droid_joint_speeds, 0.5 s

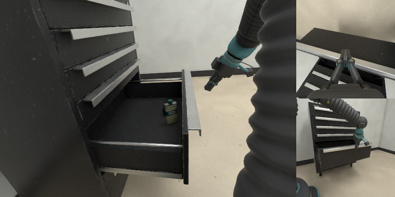R joints 103 14 104 37 56 -127, 55 -553 195, 45 -28 -85, -2 95 -32, 0. Torso joints 51. Camera 163 77 451, 22 -88 -42, -97 -19 -11

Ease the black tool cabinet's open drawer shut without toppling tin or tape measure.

[-0.09, 0.01, 0.13, 0.31, -0.14, -0.22, 1.00, 0.000]
